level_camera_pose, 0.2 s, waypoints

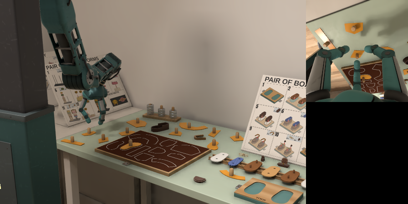R -238 512 1600, 1 100 -1, 100 -1 9, 46, tips 0 -31 153, 27 16 153, -27 16 153. Base. Camera 1349, 0 27 96, 100 1 0
R440628650501600499600499509046t500500500i500500500m500500500 B500500500

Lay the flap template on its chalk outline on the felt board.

R433631658500600500596500528046t500501500i499500500m501500500
